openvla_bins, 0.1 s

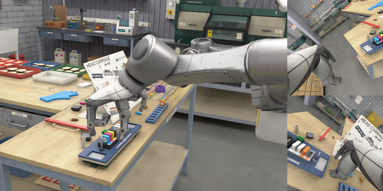R -39 52 1257, -6 95 32, -91 -18 38, 26, tips 14 22 133, 16 80 135, 7 48 77, -11 43 70. L -92 93 730, -5 95 31, 97 12 -22, 37, tips 13 -14 134, 16 -88 136, 7 -47 80, -11 -43 71. Base. Camera 551, 5 -95 -31

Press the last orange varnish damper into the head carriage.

136 123 146 128 128 128 63 128 128 128 128 128 128 128 128 128 128 128 128 128 128 128 128 128 128 92 128 128 128 128 128 128 128 128 128 128 128 128 128 128 128
